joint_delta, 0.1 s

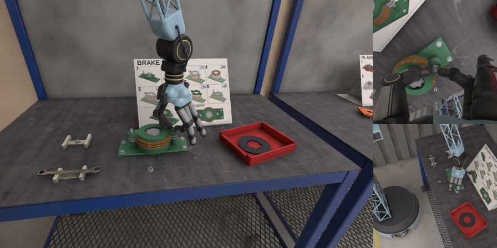R joints 27 71 -13 89 31 24 73, 617 -408 75, 0 0 -100, -69 -73 0, 11, tips 0 -18 158, 30 107 171, 0 16 159, -30 95 175. Torso joints 892. Base. Camera -1 -283 447, 84 -24 -49, -25 -97 4

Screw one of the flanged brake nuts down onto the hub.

R540494554499385486290506t500496500i500499502m500504500r500500500 B500500500
